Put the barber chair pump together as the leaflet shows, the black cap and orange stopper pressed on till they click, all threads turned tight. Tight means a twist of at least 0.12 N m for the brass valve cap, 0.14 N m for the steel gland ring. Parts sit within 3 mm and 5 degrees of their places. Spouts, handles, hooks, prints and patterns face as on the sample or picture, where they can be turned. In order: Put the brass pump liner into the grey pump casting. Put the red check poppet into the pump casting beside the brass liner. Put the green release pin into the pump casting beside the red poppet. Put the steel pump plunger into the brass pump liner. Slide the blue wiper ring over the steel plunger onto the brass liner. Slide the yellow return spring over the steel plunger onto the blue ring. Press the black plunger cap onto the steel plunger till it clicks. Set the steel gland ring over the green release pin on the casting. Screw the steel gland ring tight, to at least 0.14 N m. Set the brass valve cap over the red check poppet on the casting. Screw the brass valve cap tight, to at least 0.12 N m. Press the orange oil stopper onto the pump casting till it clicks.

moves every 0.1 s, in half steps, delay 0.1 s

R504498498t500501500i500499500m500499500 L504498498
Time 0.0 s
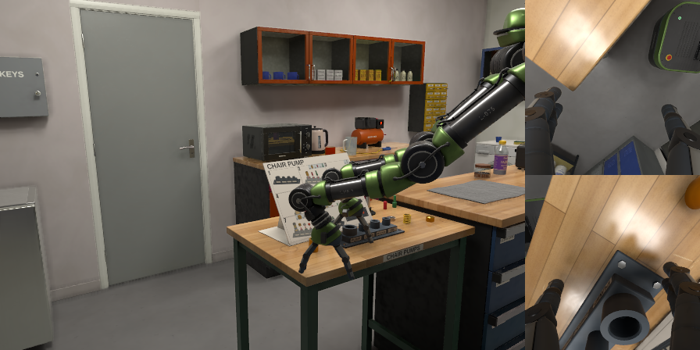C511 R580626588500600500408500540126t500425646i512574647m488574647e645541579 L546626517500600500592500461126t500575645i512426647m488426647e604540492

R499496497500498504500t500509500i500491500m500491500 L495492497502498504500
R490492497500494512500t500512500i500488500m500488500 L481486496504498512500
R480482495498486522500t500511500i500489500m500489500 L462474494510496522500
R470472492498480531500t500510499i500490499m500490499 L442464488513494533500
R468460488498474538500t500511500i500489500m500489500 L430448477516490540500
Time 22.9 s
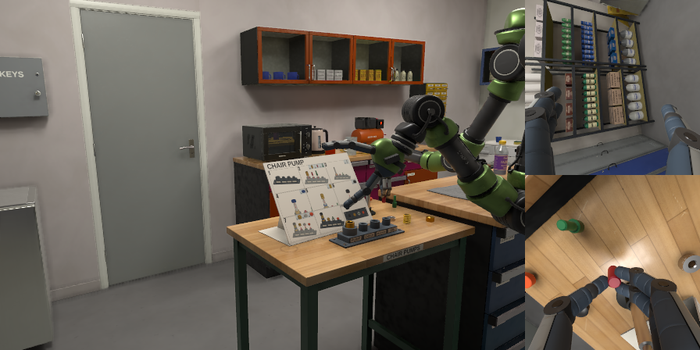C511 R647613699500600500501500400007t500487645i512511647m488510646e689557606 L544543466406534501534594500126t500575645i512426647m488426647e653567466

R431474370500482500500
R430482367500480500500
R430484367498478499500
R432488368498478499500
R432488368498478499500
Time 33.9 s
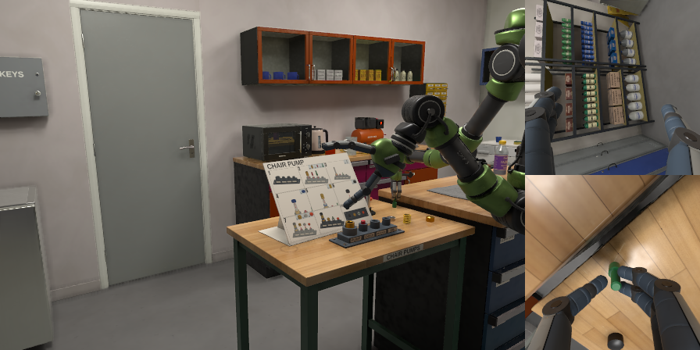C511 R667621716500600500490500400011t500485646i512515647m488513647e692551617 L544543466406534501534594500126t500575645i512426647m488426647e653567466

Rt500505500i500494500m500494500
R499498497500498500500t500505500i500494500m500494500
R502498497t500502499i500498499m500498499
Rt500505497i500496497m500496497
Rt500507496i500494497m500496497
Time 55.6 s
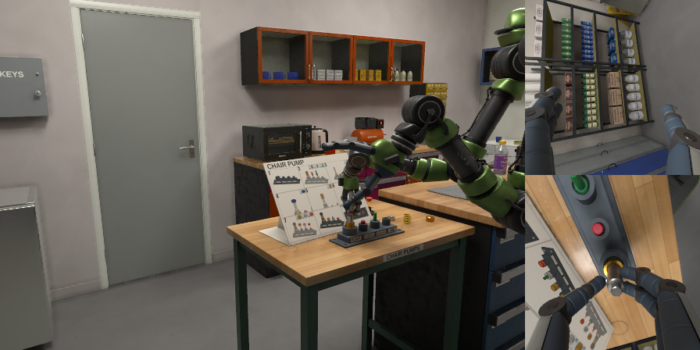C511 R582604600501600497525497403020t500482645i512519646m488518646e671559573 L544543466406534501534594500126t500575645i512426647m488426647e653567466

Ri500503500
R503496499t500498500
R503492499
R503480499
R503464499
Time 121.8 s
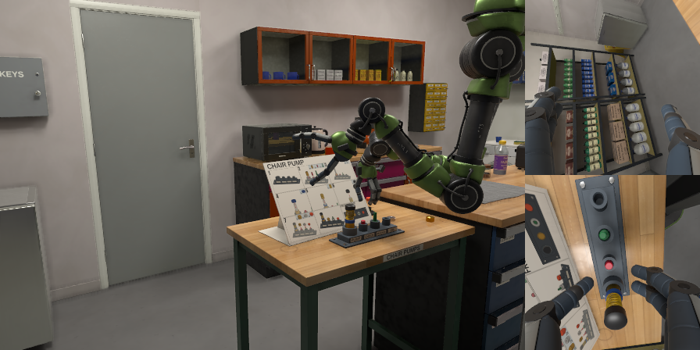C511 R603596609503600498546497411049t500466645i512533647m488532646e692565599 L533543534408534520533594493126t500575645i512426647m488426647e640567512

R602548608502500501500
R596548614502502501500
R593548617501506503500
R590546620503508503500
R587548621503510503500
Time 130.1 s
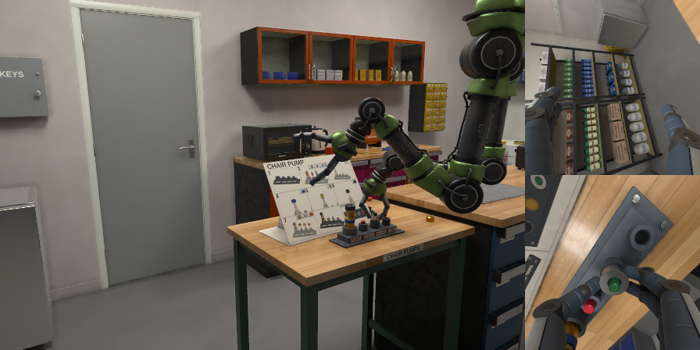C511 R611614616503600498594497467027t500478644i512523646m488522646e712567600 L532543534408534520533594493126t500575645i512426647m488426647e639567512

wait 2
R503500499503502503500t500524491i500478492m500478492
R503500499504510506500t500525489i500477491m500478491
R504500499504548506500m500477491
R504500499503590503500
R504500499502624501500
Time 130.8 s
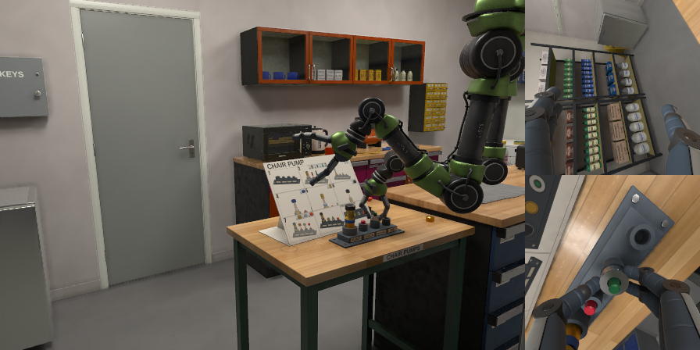C511 R611615616501600499592499461027t500478644i512522646m488522646e713567600 L533543534408534520533594493126t500575645i512426647m488426647e639567512

R504500501502642501500
R504500501502648501500
R504498501504652501500
R504498499504652501500
R504500499503644499500t500520492i500483494m500484494
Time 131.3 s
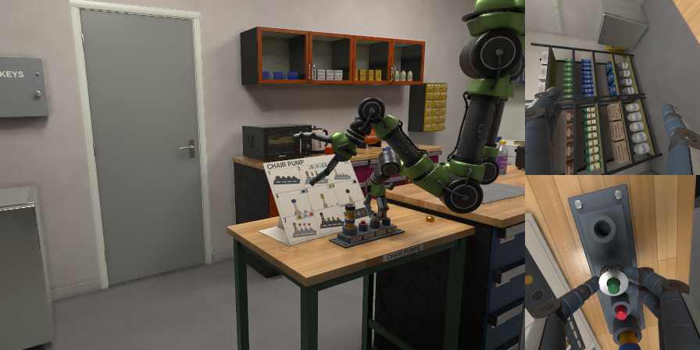C511 R612615616500600499530499405027t500478644i512522646m488521645e703567600 L532543534408534520533594493126t500575645i512426647m488426647e639567512

R503500499503606499500t500507498i500494498m500494498
R502500501503554499500t500499500i500501500m500501500
R502500501501480498500t500498500i500502500m500502500
R502500501500420500500t500497500i500503500m500503500
R502500501500378500500t500497500i500503500m500503500
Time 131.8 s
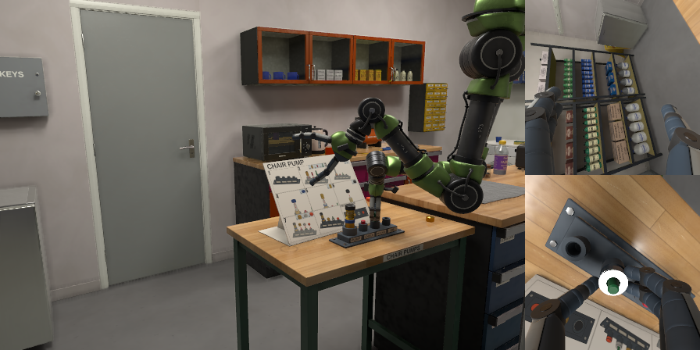C511 R612615616500600500470500405031t500475644i512524646m488523646e693565600 L532543534408534520533594493126t500575645i512426647m488426647e640567512

R502498501500360500500m500503500
R502498501502354501500i500503500m500503500
R502498501501352503500t500498501m500503501
R502498501501350503500
R500498500501358503500t500502501i500497501m500497501
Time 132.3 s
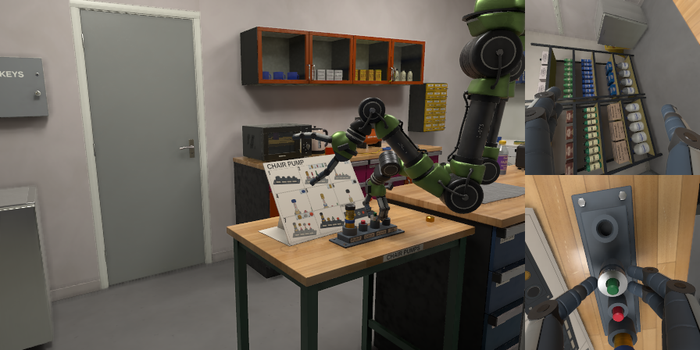C511 R612615616502600499554499416038t500472645i512527646m488527646e706567600 L533543534408534520533594493126t500575645i512426647m488426647e639567512

R499496502501396504500t500504500i500491500
R499496502501450504500t500505500i500496500m500495500
R501498503501520503500t500505500i500495500m500495500
R502498501500580500500t500502500i500501500m500495500
R502498501500620500500t500505499i500495499m500495499
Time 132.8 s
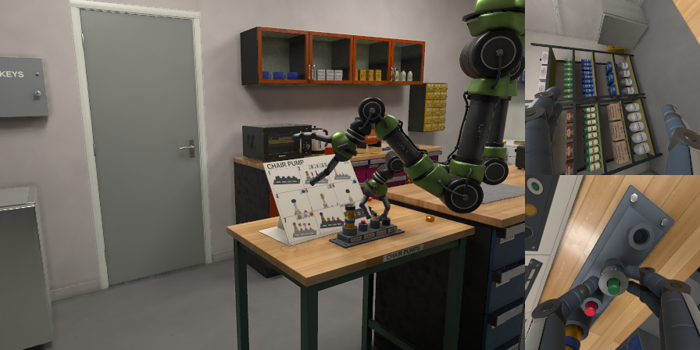C511 R612615616501600500592499460032t500475646i512524647m488524647e713567600 L533543534408534520533594493126t500575645i512426647m488426647e639567512

R502498501502642501500t500517494i500487496m500488496
R502498501504648501500t500527488i500479493m500480492
R502498501504650501500t500528487i500480493m500479492
R502496501504650501500i500479492m500479492
R504496501502644501500t500521492i500484495m500484495
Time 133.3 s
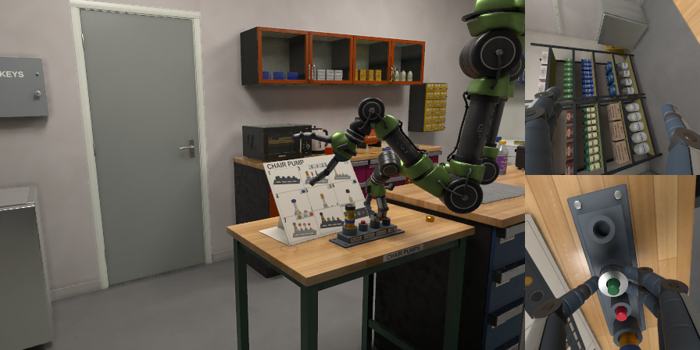C511 R612615616501600499529499404027t500477645i512521646m488521646e703567600 L532543534408534520533594493126t500575645i512426647m488426647e639567512

R502496501502606501500t500507498i500494499m500494499
R502496501503554499500t500499500i500501500m500501500
R502498501503480499500t500498500i500502500m500502500
R502498501500420500500t500497500i500503500m500503500
R502498501500378500500t500496500i500504500m500504500
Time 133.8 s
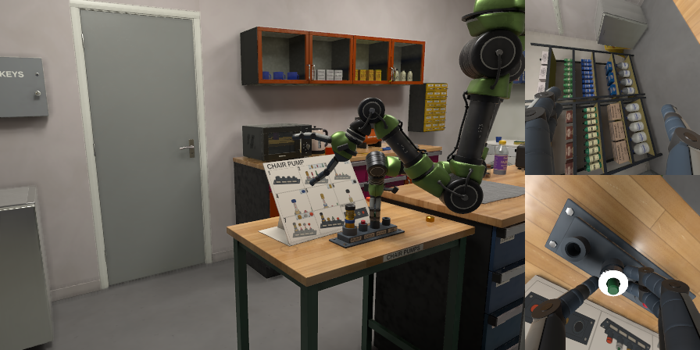C511 R612615616500600500470500405031t500475645i512523647m488523647e693565600 L532543534408534520533594493126t500575645i512426647m488426647e639567512

R502498501500358500500t500495500i500505500m500505500
R502498501500352500500t500497500
R502498501499350502500
R500498500501350503500
R500498500501358504500t500503501i500496500m500495500
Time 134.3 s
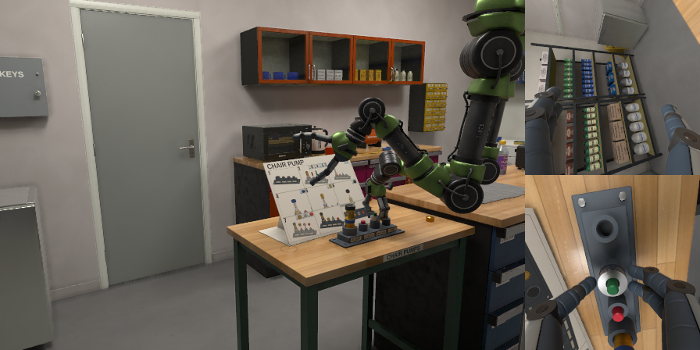C511 R612615616502600499554498416041t500470645i512529647m488528647e706567600 L533543534408534520533594493126t500575645i512426647m488426647e639567512

R499498502502398505500t500510501i500495500
R499498502501450504500i500495500m500495500
R501498503501522503500t500506500i500495500m500495500
R504498501500580500500t500499499i500495500m500498500
R504498499500620500500t500508498i500496499m500496499
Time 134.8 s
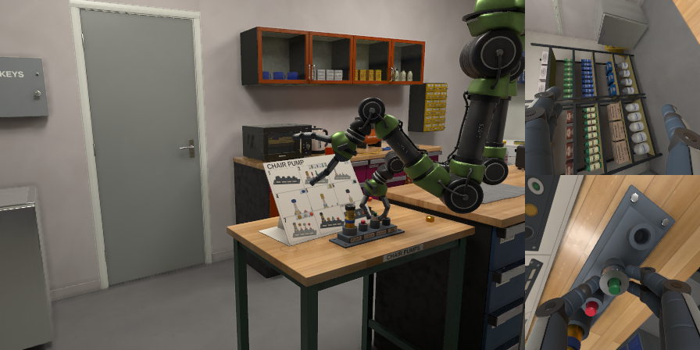C511 R611615616500600500592500460030t500477646i512524647m488524647e713567600 L533543534408534520533594493126t500575645i512426647m488426647e639567512

R502498501502640501500t500519493i500490496m500489496
R502498501502648501500t500528488i500485494m500483494
R502498501504650501500i500485494
R504496499504652501500t500524490i500485495
R504496499503644499500t500518493i500488496m500488496
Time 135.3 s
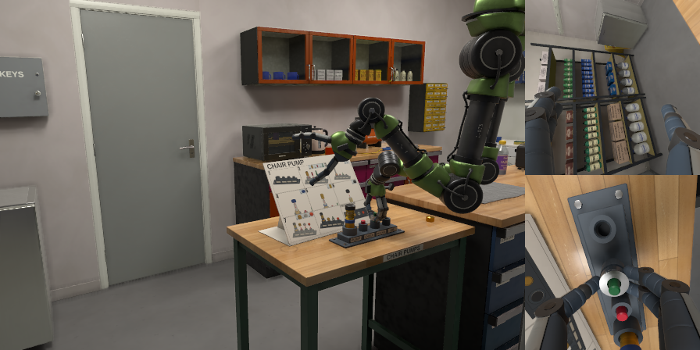C511 R612615616500600499529499404027t500479645i512522646m488522646e703567600 L532543534408534520533594493126t500575645i512426647m488426647e639567512

R503496499503606499500t500506498i500496499m500496499
R503496499503552499500t500499500i500501500m500501500
R501498498501480498500t500498500i500502500m500502500
R501498498500420500500t500497500i500503500m500503500
R502498501498378499500t500497500i500504500m500504500
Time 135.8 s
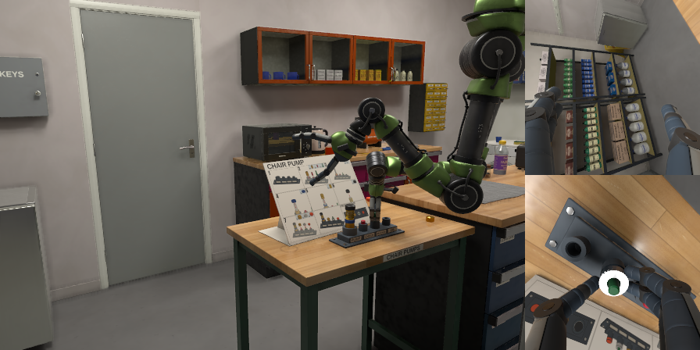C511 R612615616500600500470500405031t500476645i512524646m488523646e693565600 L532543534408534520533594493126t500575645i512426647m488426647e640567512

R502498501500360500500t500494500i500505500m500504500
R502498501502352501500t500494500i500503500m500503500
R502498501501352503500t500497500m500502500
R502498501501352503500
R500498500501358503500m500501500
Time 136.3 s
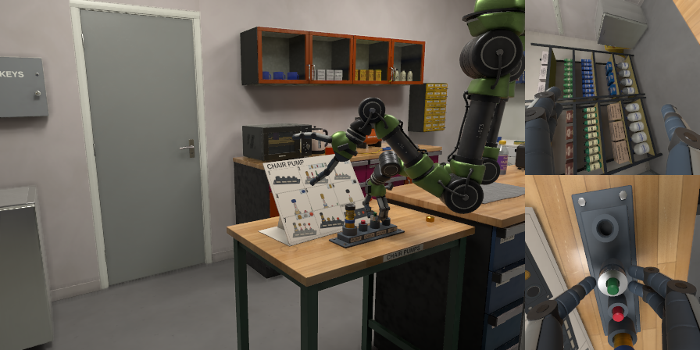C511 R612615616501600499554499416042t500469646i512528646m488528646e706567600 L533543534408534520533594493126t500575645i512426647m488426647e640567512

R499498502501396504500
R499496502501438504500
hold
R502498501
hold
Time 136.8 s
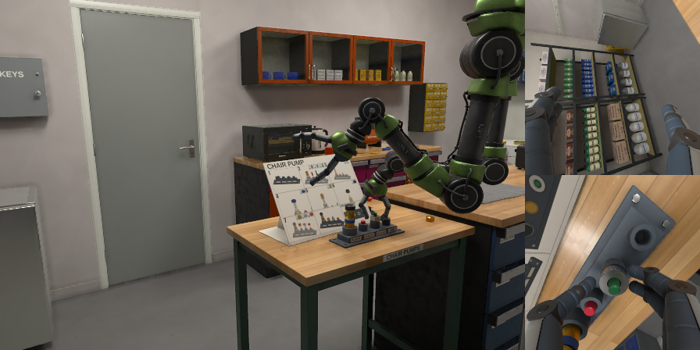C511 R611615616500600500594500465042t500469646i512528646m488529646e713567600 L532543534408534520533594493126t500575645i512426647m488426647e639567512

hold
R503500499500502500500t500504500i500497500m500496500
R504500499500510500500t500508500i500494500m500493500
R504500499500548500500t500508498i500495499m500494499
R504498501500590500500t500503500i500498500m500498500
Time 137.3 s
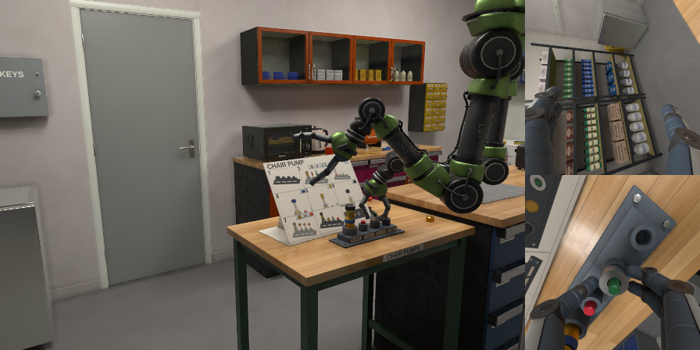C511 R611615616500600500593500464034t500474646i512525646m488525646e713567600 L532543534408534520533594493126t500575645i512426647m488426647e639567512

R502498501500624500500i500496500m500496500
R502498501502640501500t500499501i500497501
R502498501502648501500i500496500m500496500
R501498503504650501500t500506498i500498499
R501496503504652501500t500518494i500490497m500489497
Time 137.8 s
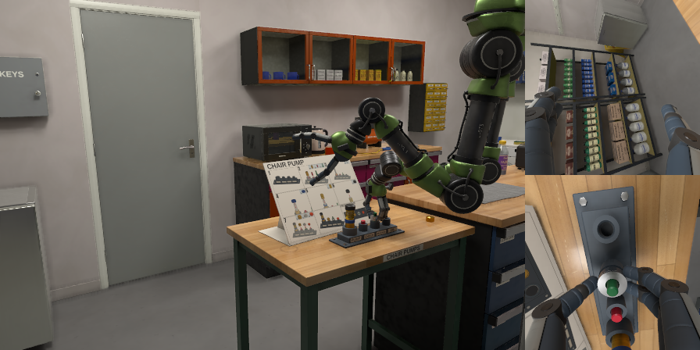C511 R612615616501600499539499408031t500474646i512522647m488522647e706567600 L532543534408534520533594493126t500575645i512426647m488426647e639567512

R501496503503644499500i500490497m500489496
R502496501503604499500t500504499i500497499m500496499
R502496501503552499500t500496501i500501500m500501500
R502498501502480501500t500494501i500502500m500502500
R502498501500420500500t500494501i500503500m500503500
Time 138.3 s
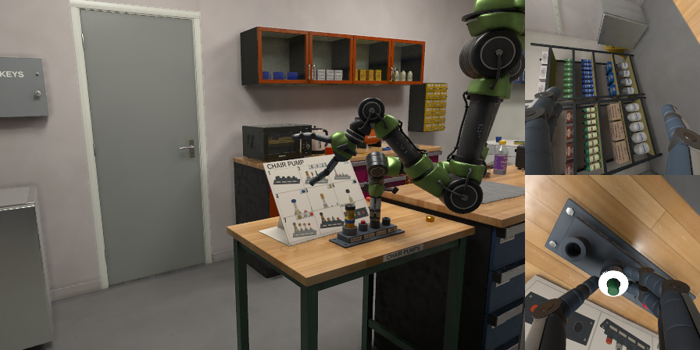C511 R612615616500600500468500405031t500475646i512523646m488523647e693565600 L532543534408534520533594493126t500575645i512426647m488426647e639567512

R502500501498378499500t500494500i500504500m500504500
R502498501500358500500t500497500i500505500m500505500
R502498501500352500500
R500498500501350503500t500501500
R500498500501350503500
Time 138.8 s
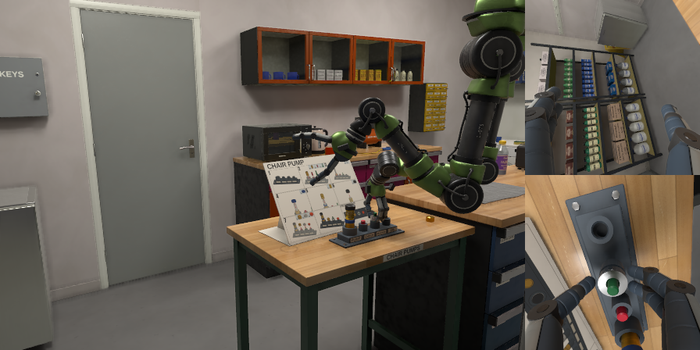C511 R612615616502600499545499411043t500469646i512528646m488528647e704567600 L533543534408534520533594493126t500575645i512426647m488426647e640567512

R500498500501358504500t500505500i500496500m500495500
R499496502501398504500t500506499i500490500
R499496502501450504500t500506499i500494500m500495500
R501498503501522503500t500506500i500495500m500495500
R504500501500580500500i500500499m500495500
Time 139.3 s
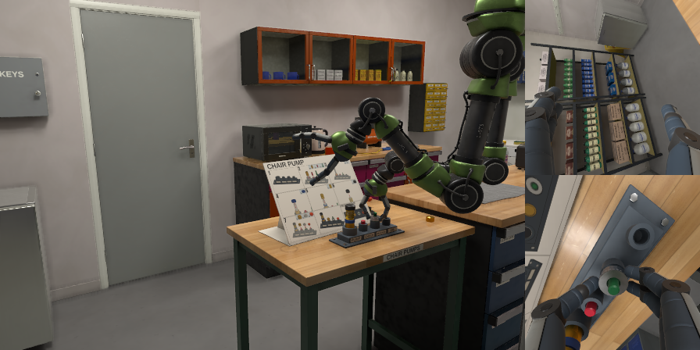C511 R611615616500600500593500462032t500475645i512524647m488524647e713567600 L533543534408534520533594493126t500575645i512426647m488426647e639567512

R504500501500620500500t500504499i500495499m500496499
R502500501502640501500t500515494i500487496m500489496
R502500501502648501500t500521491i500483495m500485494
R502498501504650501500t500523490i500483494m500484494
R502496501502652501500t500524489i500481493m500482493
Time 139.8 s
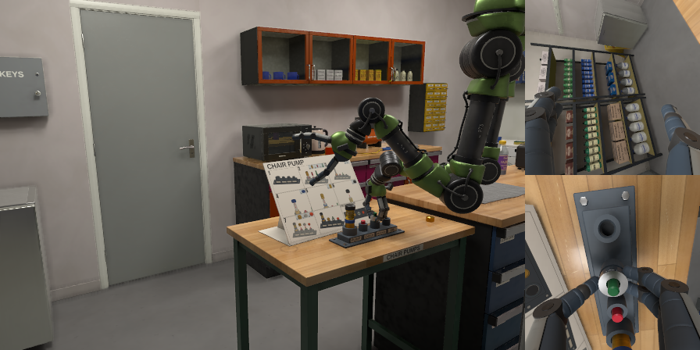C511 R612615616501600499539499408027t500477645i512521646m488521646e706567600 L532543534408534520533594493126t500575645i512426647m488426647e639567512

R504496501502644501500t500520492i500485495m500485495
R502496501503604499500t500507498i500495499m500495499
R502496501503552499500t500499500i500501500m500501500
R502496501503480499500t500497500i500502500m500502500
R502498501500420500500t500497500i500503500m500503500
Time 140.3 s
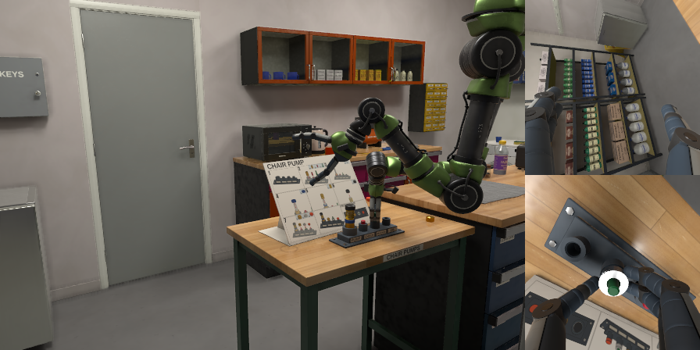C511 R612615616500600500468500405030t500476645i512523646m488523647e693565600 L532543534408534520533594493126t500575645i512426647m488426647e639567512

R502500501500378500500t500496500i500504500m500504500
R502500501500360500500t500495500i500505500m500505500
R502498501500352500500t500497501
R500498500501352503500
R500498500501350503500
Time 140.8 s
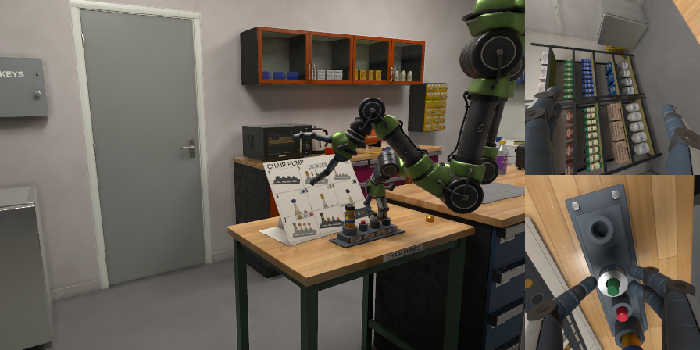C511 R612615616502600499545498411041t500470645i512529647m488528646e704567600 L533543534408534520533594493126t500575645i512426647m488426647e640567512

R500498500501358504500t500504500i500496500m500496500
R499496502501398504500t500505500i500490500m500495500
R499496502501450504500t500505500i500494500
R501498503501520503500t500505500i500495500m500495500
R504498501500580500500t500505500i500500499m500495500
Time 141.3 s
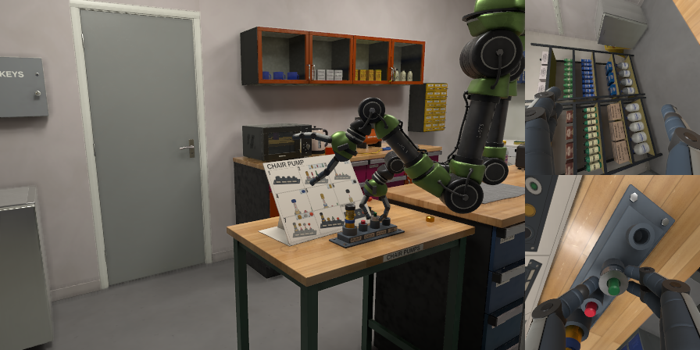C511 R611615616501600500592499462032t500475646i512524647m488524646e713567600 L533543534408534520533594493126t500575645i512426647m488426647e639567512

R504498501500620500500t500501500i500499500m500499500
R502498501502640501500t500512496i500491498m500493498
R502500501502648501500t500523490i500482494m500485494
R502498501504650501500t500529486i500478492m500480492
R502498501504652501500t500527488i500480493
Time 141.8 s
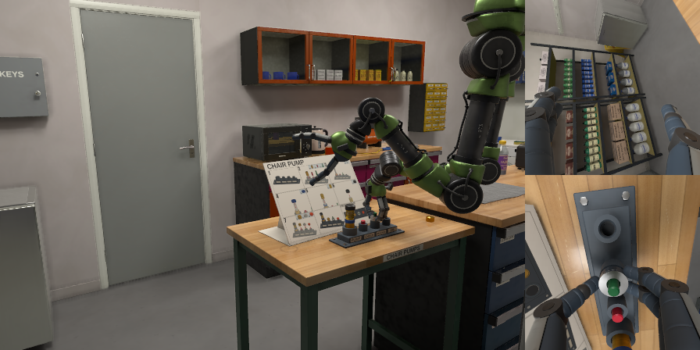C511 R612616616501600499539499408028t500477645i512522646m488522646e706567600 L532543534408534520533594493126t500575645i512426647m488426647e639567512

R504496501503644499500t500520492i500484495m500485495
R502496501503606499500t500507498i500494499m500495499
R502496501503552499500t500499500i500501500m500501500
R500498500502480501500t500497500i500502500m500502500
R502498501500420500500t500497500i500503500m500503500
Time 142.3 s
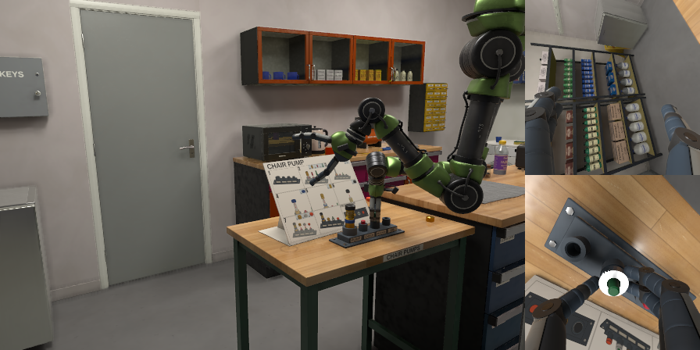C511 R612615616500600500468500405031t500476645i512524647m488523646e693565600 L532543534408534520533594493126t500575645i512426647m488426647e639567512

R502498501500378500500t500496500i500504500m500504500
R504498501500360500500t500496500i500504499m500504500
R502498501500352500500i500503500m500503500
R502498501501352503500i500502500m500502500
R500498500501350503500
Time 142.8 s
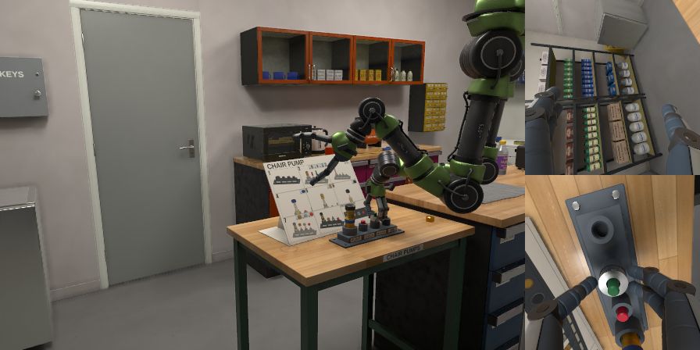C511 R612615616501600499545498411040t500471645i512528646m488528646e704567600 L533543534408534520533594493126t500575645i512426647m488426647e640567512

R500498500501358503500
R499498502501396504500
R499496502501438504500
hold
hold
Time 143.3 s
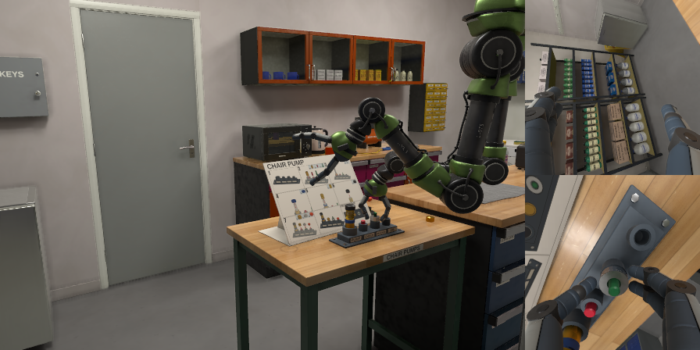C511 R611615616501600500593499465041t500471645i512529647m488528646e713567600 L532543534408534520533594493126t500575645i512426647m488426647e639567512

hold
hold
R503500499500502500500t500503500i500496500m500496500
R504500499500512500500t500507500i500493500m500494500
R504500499500548500500t500507499i500494499m500495499
R504500499500590500500t500501500i500498500m500498500
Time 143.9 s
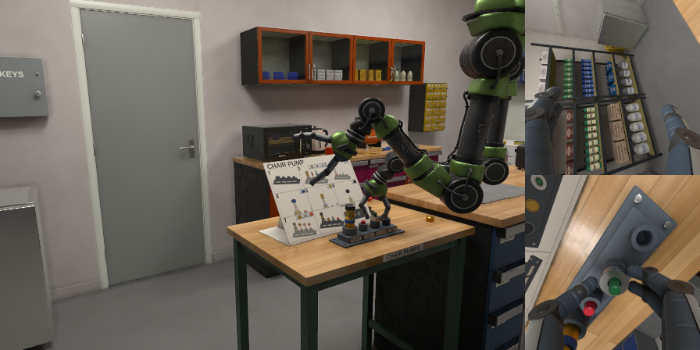C511 R611615616500600500594500466036t500473645i512526647m488526646e713567600 L532543534408534520533594493126t500575645i512426647m488426647e639567512

R502500501500624500500m500496500
R502498501502642501500t500507498i500495499m500495499
R501498503502648501500t500519494i500486496m500487496
R501496503504650501500t500528488i500479492m500480493
R502496501504650501500t500527487i500480492m500480492
